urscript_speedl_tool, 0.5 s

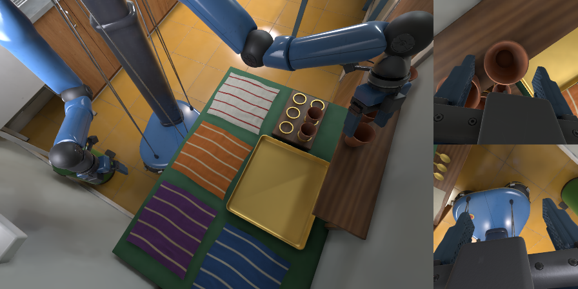R -452 715 182, 0 100 0, -96 0 -27, 94. L 348 500 245, 11 93 -35, -96 0 -29, 79. Base. Camera 796, -7 92 38, 100 8 0

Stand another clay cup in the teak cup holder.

speedl(in_tool([0.000, 0.000, 0.000, 0.00, 0.00, 0.00]), a=5) # right
rq_move(0) # right
speedl(in_tool([-0.001, 0.001, 0.052, 0.00, -0.04, 0.00]), a=5) # left
rq_move(40) # left
set_base([0.000, 0.000, 0.000])
